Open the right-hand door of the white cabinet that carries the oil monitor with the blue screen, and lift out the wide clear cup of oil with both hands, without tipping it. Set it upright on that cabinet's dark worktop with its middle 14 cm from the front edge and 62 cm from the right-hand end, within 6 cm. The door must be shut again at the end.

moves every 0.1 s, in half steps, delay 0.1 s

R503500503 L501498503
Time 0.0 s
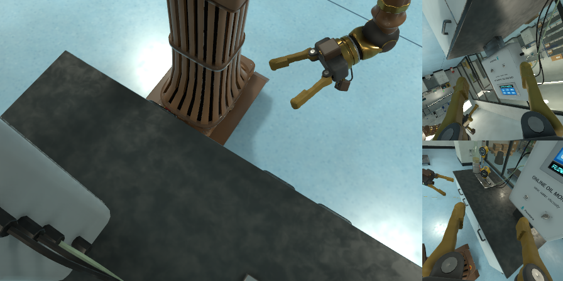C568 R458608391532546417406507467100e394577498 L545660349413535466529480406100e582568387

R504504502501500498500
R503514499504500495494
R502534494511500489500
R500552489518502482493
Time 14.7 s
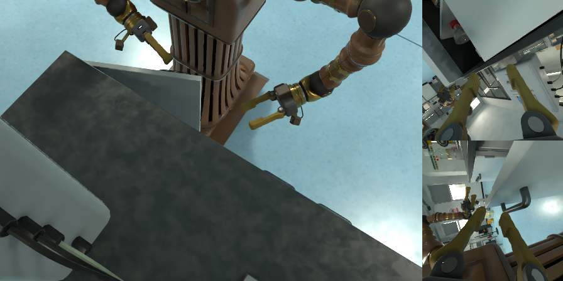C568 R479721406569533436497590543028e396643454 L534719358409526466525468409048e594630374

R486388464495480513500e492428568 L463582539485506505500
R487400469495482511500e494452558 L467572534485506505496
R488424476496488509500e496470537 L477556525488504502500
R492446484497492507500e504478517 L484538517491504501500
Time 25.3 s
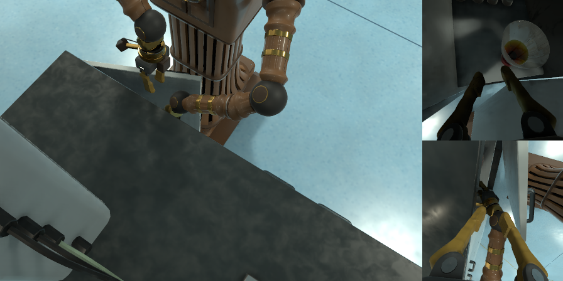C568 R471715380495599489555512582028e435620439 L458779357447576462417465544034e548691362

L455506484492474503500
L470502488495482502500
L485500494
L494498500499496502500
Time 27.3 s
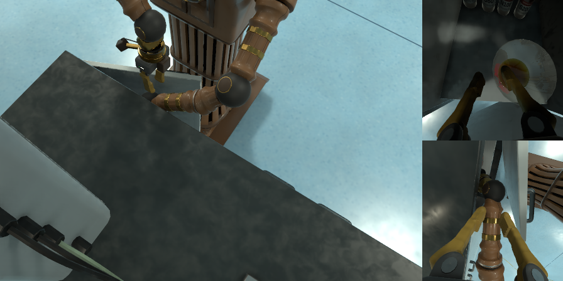C568 R471715380494599489555512582028e435620439 L442785352460577449408470526034e527697371

L496522500
L499514502504500495500
hold
L503502503
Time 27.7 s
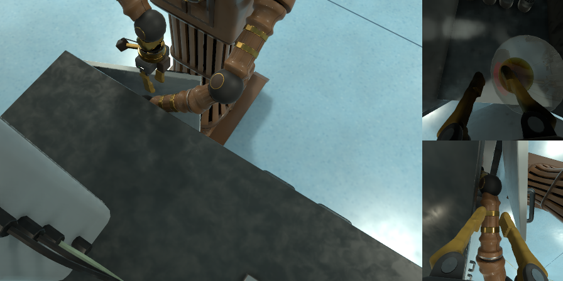C568 R471715380494599489555512582028e435620439 L440789351464579451407473525034e522699374

hold
L503500503498500499466
hold
hold
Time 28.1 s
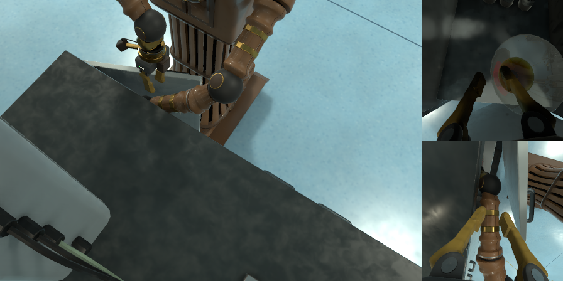C568 R471715380495599489555512582028e435620439 L440789351464579451407473525025e522699374

hold
hold
hold
hold
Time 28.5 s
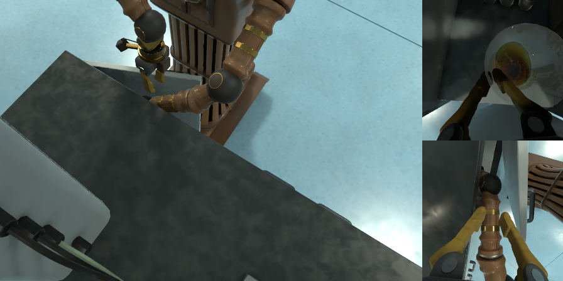C568 R471715380495599489555512582028e435620439 L440789351464579451407474525002e521699375

hold
hold
hold
L505494504
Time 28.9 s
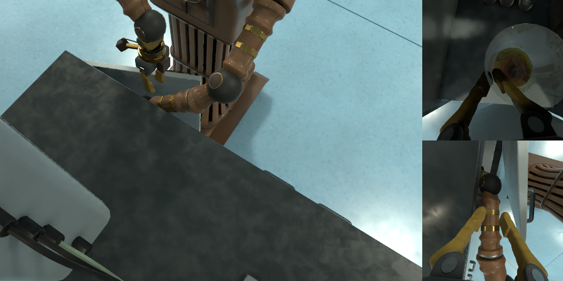C568 R471715380495599489555512582028e435620439 L440789351464579451407474525002e521699375

hold
hold
L503496503
hold
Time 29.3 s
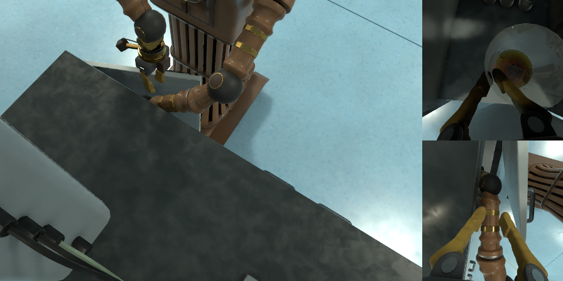C568 R471715380495599489555512582028e435620439 L440789351464579451407474525002e522699375

hold
hold
hold
L503496503501500498500
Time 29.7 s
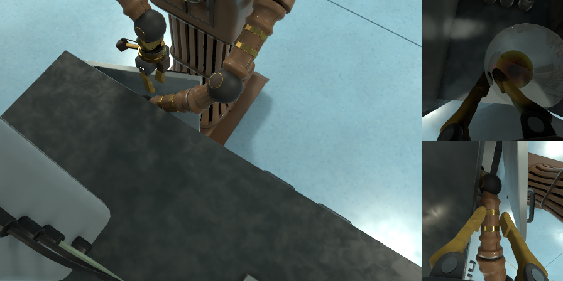C568 R471715380495599489555512582028e435620439 L440789351464579451407474525002e521699375

L502496505500502496500
L500498506497502492500e478512521
L500498506494500489500
L506500507495502487500
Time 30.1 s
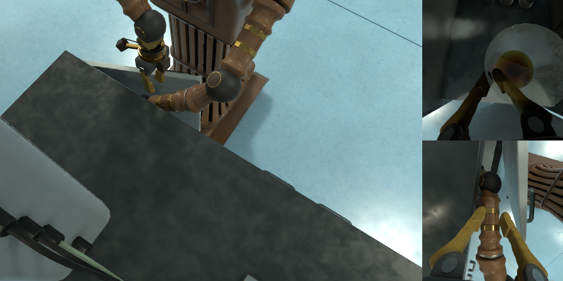C568 R471715380495599489555512582028e435620439 L440789351467580450406478526002e520699375

L516498509494504489500
L534498507495506491500
L546498508496508494500
L557500508500510496500
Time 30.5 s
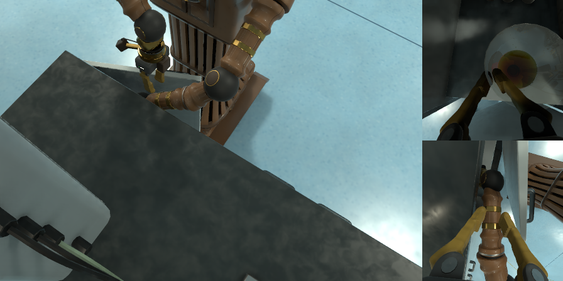C568 R471715380495599489555512582028e435620439 L443789352471580448406485529002e519698376

L563500509501512498500
L568500508501512498500
L568500508501512498500
L568500508501512498500e554500479
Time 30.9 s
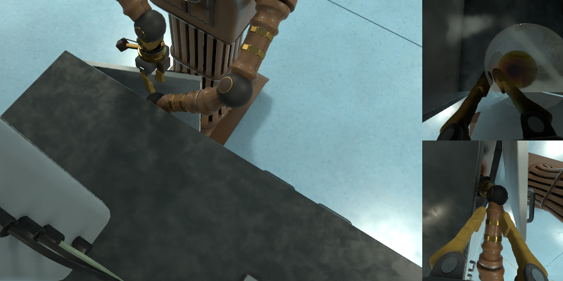C568 R471715380495599489555512582028e435620439 L453789353468580450408486536002e528696370

L564500507501512498500
L561500505500512500500
L555500503500512500500
L551500501500512500500
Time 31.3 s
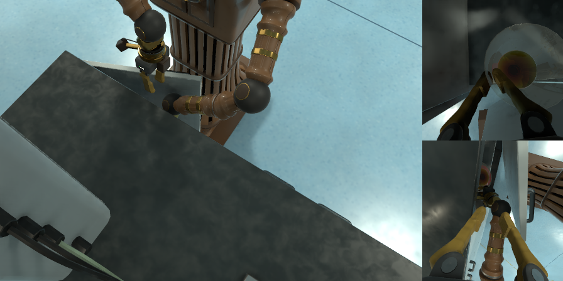C568 R471715380495599489555512582028e435620439 L464789354464580453411486543002e539695366

L548500498501512498500
L545500497501514498500
L543500496501514498500
L539500499500512500500
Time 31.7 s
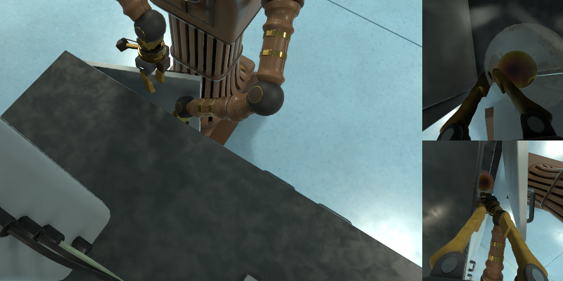C568 R471715380495599489555512582028e435620439 L472789353461581456415486550002e547693363

L535500499500508500500
L526500500500506500500
L520500499501504498500
hold
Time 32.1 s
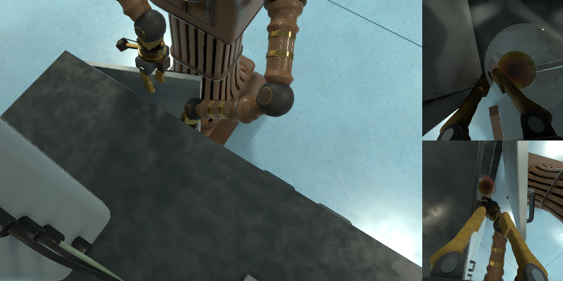C568 R471715380495599489555512582028e435620439 L477789353458580458417486554002e553692362

hold
hold
R504506502500498500500 L508500501502502501500
R506514500501496498500 L507498505
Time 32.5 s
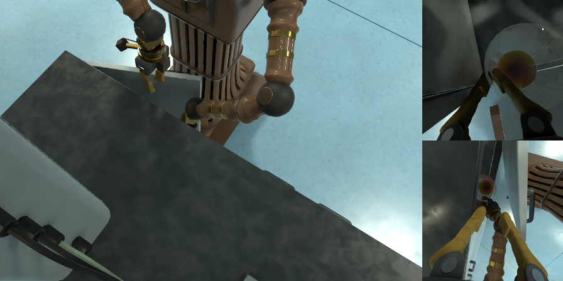C568 R471715380495599489555512582028e435620439 L477789353458580458418486555002e553691362

R511534500502494496500 L509500506
R514552502504492495500 L509500506
R518572503504490495500
R521580502504490495500 L505500504
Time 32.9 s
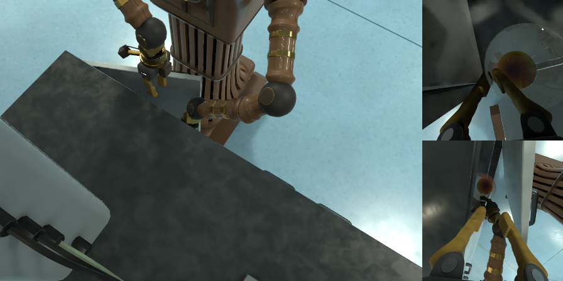C568 R472720380497599490553510584028e436623437 L478789354458580458418486556002e554691362

R520586499502490494500e497584460
R518586499502492496500e498588462
R516586498
R515584495501498498500
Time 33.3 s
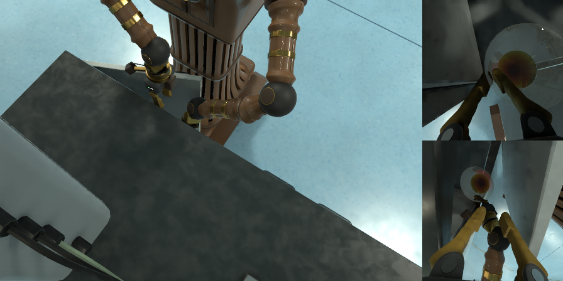C568 R475737379500600493548506588028e437633431 L478789354458580458418486556002e554691362

R510578496
R506574496
R502568496
R499564497
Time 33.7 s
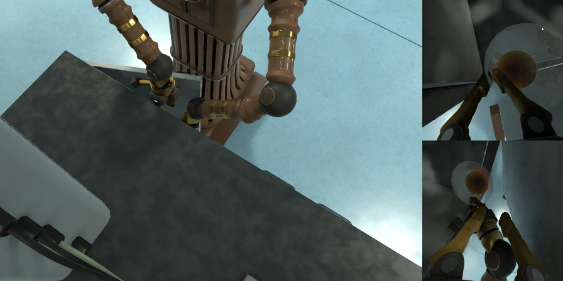C568 R477752378501600494547505588028e440644426 L478789354458580458418486556002e554691362

R496560500498498499500e485582490
R495560502500496500500e479588494
R491560505500494500500e476590497
R493560506502492501500 L501500503
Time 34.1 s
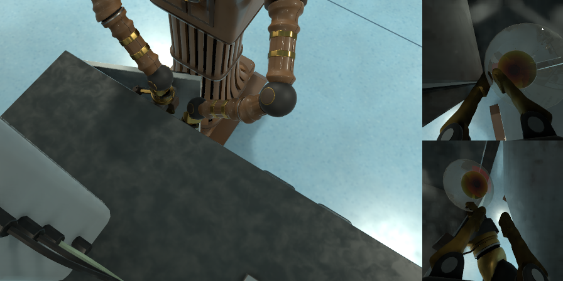C568 R476762377501600494546505588028e440654424 L478789354458580458418486556002e554691362

R493556508502490501500
R492550510502490501500
R492542510500492500500
R493536508500494500500
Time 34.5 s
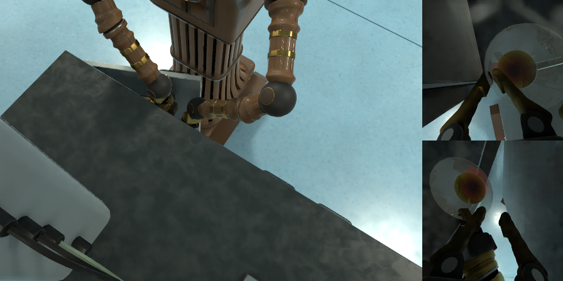C568 R474773378501600496541503591028e439664424 L478789354458581459418486556002e554691362

R495532507501494498500
R495530507
R495524507500496500500
R497516507
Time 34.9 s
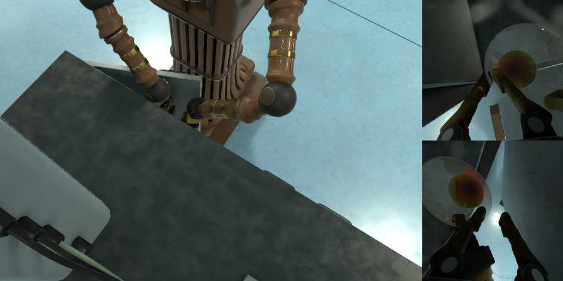C568 R473779379502600497538502592028e439670424 L478789354458581459418486556002e554691362

hold
hold
R501498503500500500500
hold
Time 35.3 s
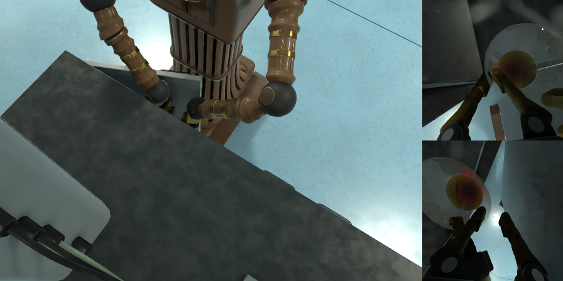C568 R472781379502600497537502593028e439671424 L478789354458581459418486556002e554691362

hold
R501500503
R501504503500498500500
R499508502
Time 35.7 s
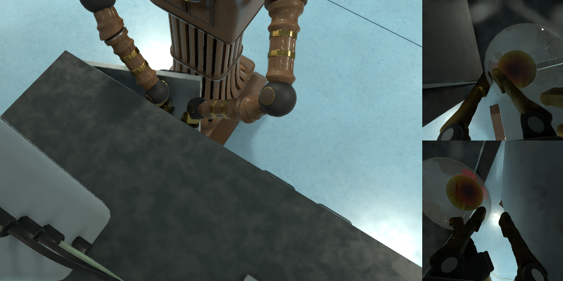C568 R472782379502600497537502593028e439672424 L478789354458581459418486556002e554691362

R496512500499498502500
R494516500501498503500
R492518499
R493518501501498503500
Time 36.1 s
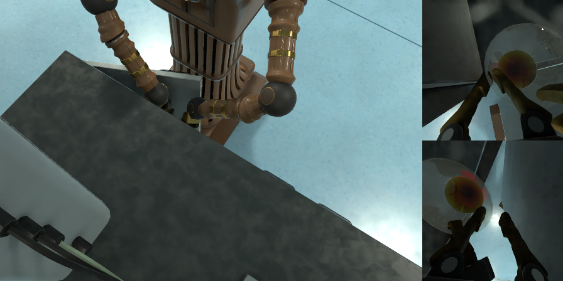C568 R471784379502600497536502593028e440674425 L478789354458581459418486556002e554691362

R494514500
R495512502499498502500
R496506500
hold
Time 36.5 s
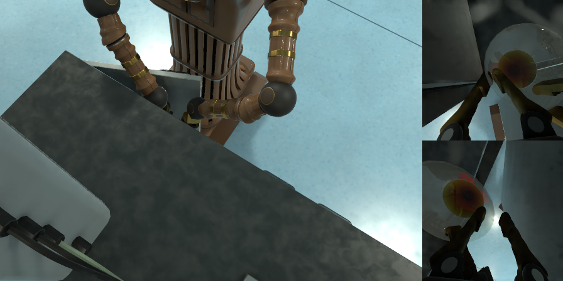C568 R470787378501600498535501594028e440678425 L478789354458581459418486556002e554691362

R501498503
hold
R503498503499500502472
hold
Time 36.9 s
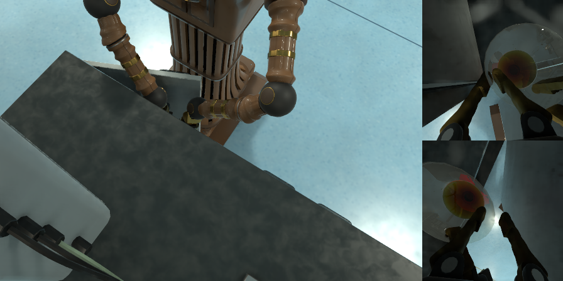C568 R470788378501600498535501594028e440678425 L478789354458581459418486556002e554691362

hold
hold
R500496506
hold
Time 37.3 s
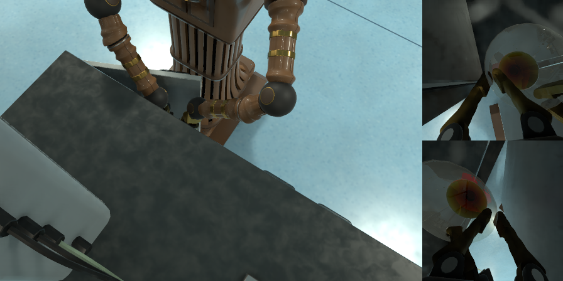C568 R470788378500600498534502594007e441678425 L478789355457581459419485556002e554691362

hold
hold
R500494506 L503494499
R501490509 L504490502499500502500
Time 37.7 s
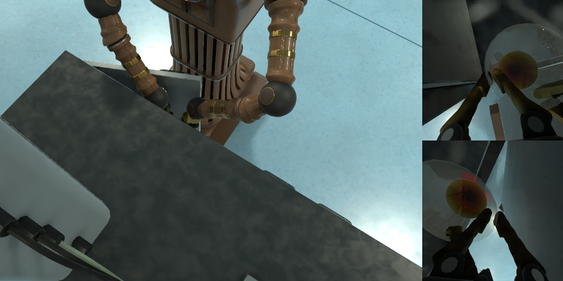C568 R470788378500600498534502594007e441678425 L478789355457581459419485556002e554691362

R500482511 L503482503e500500500
R501476513501504503500 L502476505498500504500
R501470513 L502470505498500504500
R501464513500506504500e492494499 L502466505498502504500
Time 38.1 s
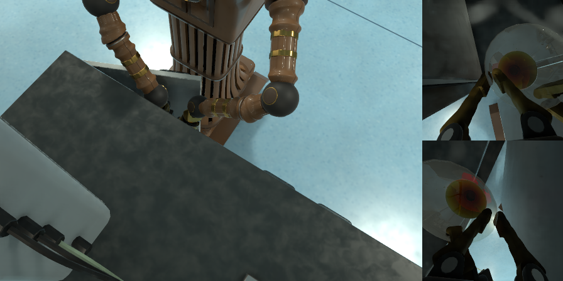C568 R470785379500600498534502594007e440676425 L478787356456581460419484557002e555690361

R502456512501506503500 L502458505500502504500
R504448512503506503500 L505450504
R504442510 L507444505503500503500
R507438509506504502500 L509442504
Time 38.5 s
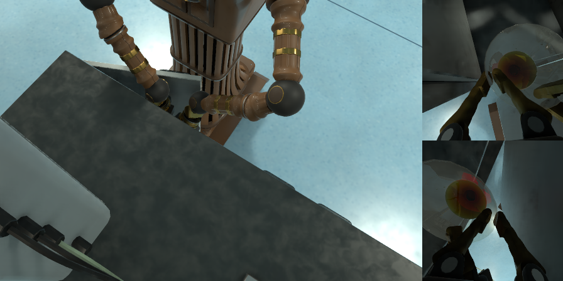C568 R470779380498600498536502593007e439670424 L478781357454580461421483558002e558686360

R509436510506504502500 L510440502504500502500
R510436508508506501500 L512440503504502502500
R514436508506508500500 L514440502506504500500e518454492
R518438509506510500500 L514442502504506500500e517456494
